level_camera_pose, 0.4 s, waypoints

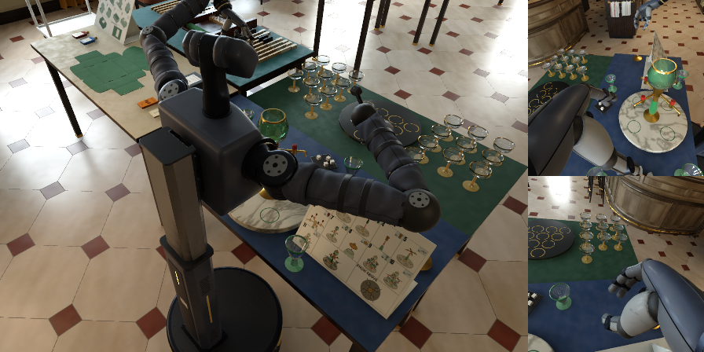R 357 774 963, -11 92 38, 96 0 26, 32, tips 14 23 125, 24 70 125, 6 70 126, -10 40 66, -21 39 60. L -103 672 1393, -13 87 -48, -97 0 25, 96, tips 15 10 123, 24 -104 125, 6 -104 125, -10 -40 66, -21 -39 59. Base. Camera 1193, 1 70 72, 100 -2 0
R589694491489592538596500526032t500500500i500500500m500500500r500500500l500500500 L474668598487587452403500525096t500500500i500500500m500500500r500500500l500500500 B500500500

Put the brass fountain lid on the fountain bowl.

R601707482503595531599500489033 L474668598488587452403500525095
